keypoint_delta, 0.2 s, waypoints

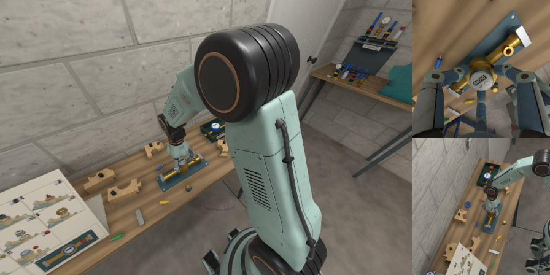R -115 575 386, 0 100 1, 80 0 -61, 50, tips 0 -33 146, 29 16 146, -29 16 146. Base. Camera 655, 0 73 69, 100 0 0

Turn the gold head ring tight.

R500500500510500491490500509t500501500i499500500m501500500 B500500500
